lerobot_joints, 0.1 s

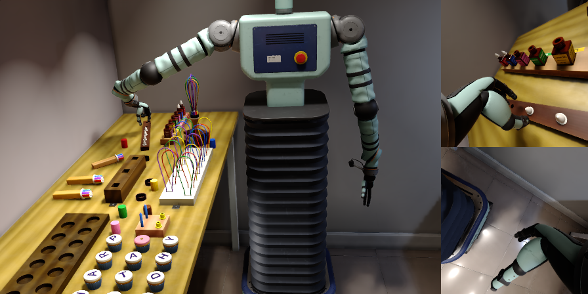R joints -11 13 0 45 34 -51 17, 55 -334 555, -67 24 -70, 64 -27 -71, 81, tips 13 -10 103, 18 89 104, 3 90 105. L joints -24 64 13 63 135 -71 -67, 216 644 883, 1 -1 -100, -88 48 -1, 25, tips 12 -13 104, 13 -66 105, 6 -36 62. Torso joints 369. Base. Camera -1852 31 1588, 92 12 -37, 10 -99 -6
{"right_j1.pos": -11.3, "right_j2.pos": 12.7, "right_j3.pos": -0.2, "right_j4.pos": 45.4, "right_j5.pos": 34.4, "right_j6.pos": -51.1, "right_j7.pos": 17.1, "right_grip.pos": 100, "right_thumb_x.pos": 12.6, "right_thumb_y.pos": -10.4, "right_thumb_z.pos": 103.3, "right_index_x.pos": 17.8, "right_index_y.pos": 89.0, "right_index_z.pos": 104.3, "right_middle_x.pos": 3.4, "right_middle_y.pos": 89.7, "right_middle_z.pos": 105.3, "left_j1.pos": -23.5, "left_j2.pos": 63.8, "left_j3.pos": 12.6, "left_j4.pos": 62.7, "left_j5.pos": 135.2, "left_j6.pos": -70.8, "left_j7.pos": -66.9, "left_grip.pos": 31, "left_thumb_x.pos": 12.1, "left_thumb_y.pos": -13.1, "left_thumb_z.pos": 104.0, "left_index_x.pos": 12.7, "left_index_y.pos": -65.6, "left_index_z.pos": 105.3, "left_middle_x.pos": 5.6, "left_middle_y.pos": -36.2, "left_middle_z.pos": 62.3, "t1.pos": 369.2, "forward.pos": 0.0, "left.pos": 0.0, "turn_left.pos": 0.0}

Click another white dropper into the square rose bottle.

{"right_j1.pos": -11.3, "right_j2.pos": 12.7, "right_j3.pos": -0.2, "right_j4.pos": 45.3, "right_j5.pos": 34.4, "right_j6.pos": -51.0, "right_j7.pos": 17.1, "right_grip.pos": 100, "right_thumb_x.pos": 12.6, "right_thumb_y.pos": -10.3, "right_thumb_z.pos": 103.3, "right_index_x.pos": 17.8, "right_index_y.pos": 89.0, "right_index_z.pos": 104.3, "right_middle_x.pos": 3.4, "right_middle_y.pos": 89.6, "right_middle_z.pos": 105.3, "left_j1.pos": -23.3, "left_j2.pos": 63.6, "left_j3.pos": 12.3, "left_j4.pos": 62.7, "left_j5.pos": 134.5, "left_j6.pos": -70.2, "left_j7.pos": -67.0, "left_grip.pos": 31, "left_thumb_x.pos": 12.1, "left_thumb_y.pos": -12.6, "left_thumb_z.pos": 104.0, "left_index_x.pos": 12.9, "left_index_y.pos": -65.3, "left_index_z.pos": 105.2, "left_middle_x.pos": 5.6, "left_middle_y.pos": -36.2, "left_middle_z.pos": 62.4, "t1.pos": 369.2, "forward.pos": 0.0, "left.pos": 0.0, "turn_left.pos": 0.0}
